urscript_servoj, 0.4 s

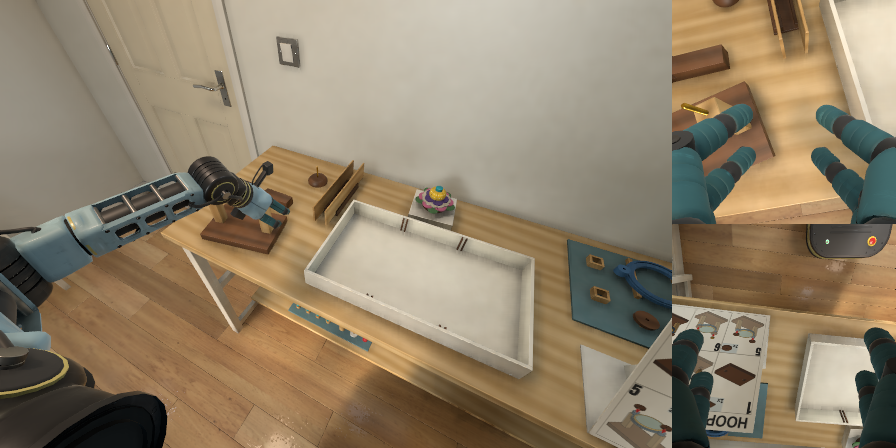R joints -32 83 61 131 -75 115 129, 308 -360 370, 0 0 -100, 0 100 0, 112, tips 19 -66 131, 19 66 131, -19 66 131, -19 -66 131. L joints 36 70 -44 102 -119 54 -81, 568 359 188, 57 -9 -81, -32 -94 -12, 44, tips 19 30 131, 19 -30 131, -19 -30 131, -19 30 131. Torso joints 780. Base. Head 20 46. Camera 128 28 681, 65 24 -72, 34 -94 0
servoj([-0.5508, 1.4561, 1.0566, 2.2819, -1.3019, 2.0118, 2.2566]) # right
rq_move(0) # right
set_thumb([0.019, -0.066, 0.131]) # right
set_index([0.019, 0.066, 0.131]) # right
set_middle([-0.019, 0.066, 0.131]) # right
set_ring([-0.019, -0.066, 0.131]) # right
servoj([0.6310, 1.2138, -0.7642, 1.7840, -2.0842, 0.9443, -1.4115]) # left
rq_move(154) # left
set_thumb([0.019, 0.030, 0.131]) # left
set_index([0.019, -0.030, 0.131]) # left
set_middle([-0.019, -0.030, 0.131]) # left
set_ring([-0.019, 0.030, 0.131]) # left
set_torso([0.780])
set_base([0.000, 0.000, 0.0000])
set_head([0.3497, 0.7982])

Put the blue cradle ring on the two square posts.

servoj([-0.5546, 1.4613, 1.0514, 2.2724, -1.3066, 2.0058, 2.2496]) # right
servoj([0.6370, 1.2029, -0.7663, 1.7750, -2.0880, 0.9511, -1.4145]) # left
rq_move(152) # left
set_index([0.019, -0.031, 0.131]) # left
set_middle([-0.019, -0.031, 0.131]) # left
set_base([0.012, -0.007, -0.0361])
set_head([0.3480, 0.7986])
